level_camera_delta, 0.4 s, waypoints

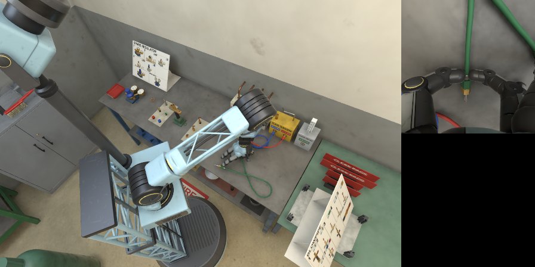R 59 1342 647, -11 99 -3, -97 -11 -20, 3, tips 0 -17 155, 30 121 160, 0 10 159, -30 111 168. Base. Camera 1344, -13 84 53, 99 15 0

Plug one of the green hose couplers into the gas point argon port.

R501485501501502499497t500518490i500489507m500468476r500491505 B500500500
